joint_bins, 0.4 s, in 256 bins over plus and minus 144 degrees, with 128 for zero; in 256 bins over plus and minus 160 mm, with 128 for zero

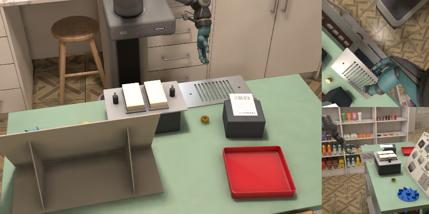R joints 17 63 72 118 67 -71 110, 468 234 861, 97 -1 -25, -25 0 -97, 48, tips 13 9 105, 20 70 105, 5 70 105. Torso joints 511. Base. Camera 1781 -230 1748, -75 16 -64, 22 98 0

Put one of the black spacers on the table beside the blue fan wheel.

128 128 128 128 128 128 128 153 128 128 128 128 128 128 128 128 128 128 151 122 128
